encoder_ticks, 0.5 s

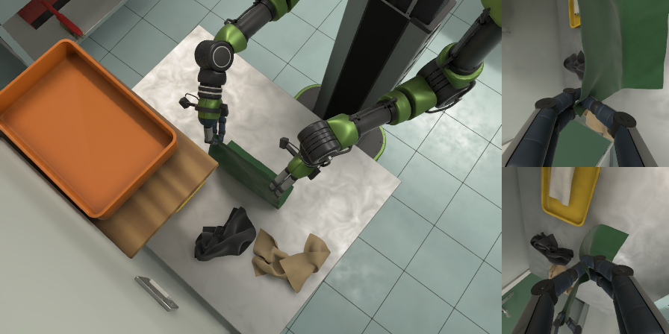R joints 2 -14 108 42 -47 140, 483 -139 1014, 24 28 -93, -86 -39 -34, 0, tips 0 -6 145, 12 2 146, -12 5 147. L joints -21 -8 108 1 -97 11, 481 80 1014, 65 -14 -74, -73 12 -67, 0, tips 0 2 145, 12 -4 146, -12 -3 147. Torso joints 842. Base. Camera 729 210 2141, -21 -19 -96, -66 75 0
2068,1884,3281,2526,1517,3637,0,0,-6,145,12,2,146,-12,5,147,1807,1954,3274,2058,942,2171,0,0,2,145,12,-4,146,-12,-3,147,842,0,0,2048

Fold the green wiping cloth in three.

2069,1854,3258,2554,1554,3586,1,0,19,130,12,-18,135,-12,-16,135,1783,1921,3258,2056,991,2214,0,0,-23,129,12,16,135,-12,18,135,842,0,0,2048
